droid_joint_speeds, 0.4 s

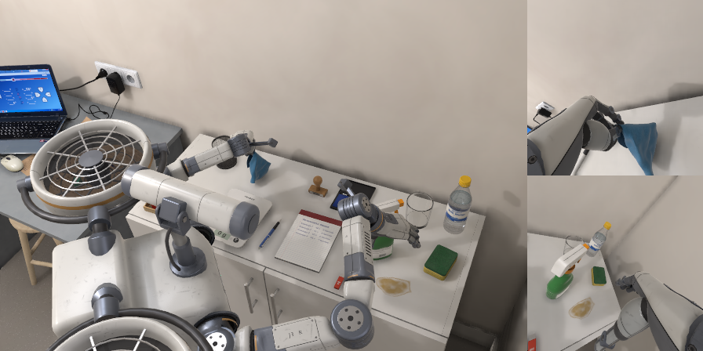R joints 99 16 -81 84 -117 88 -113, 531 9 232, 0 0 -100, 100 0 0, 96, tips 15 -12 123, 21 106 124, 4 106 125, -13 107 122, -28 104 102. L joints -43 67 51 107 27 -84 72, 314 602 120, 5 22 -97, -26 -94 -23, 0, tips 18 -50 120, 26 -58 126, 4 -44 120, -10 -43 56, -22 -42 51. Torso joints 485. Camera 95 -703 1303, 14 70 -70, 95 -29 -10

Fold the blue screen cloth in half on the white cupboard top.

[0.00, 0.00, 0.00, 0.00, 0.00, 0.00, 0.00, 0.00, 0.000, 0.000, 0.000, 0.000, 0.000, 0.000, 0.000, 0.000, 0.000, 0.000, 0.000, 0.000, 0.000, 0.000, 0.000, 0.15, 0.39, -0.36, -0.06, 0.23, -0.05, 0.29, 1.00, 0.000, 0.000, 0.000, 0.000, 0.000, 0.000, 0.000, 0.000, 0.000, 0.000, 0.000, 0.000, 0.000, 0.000, 0.000, 0.000]
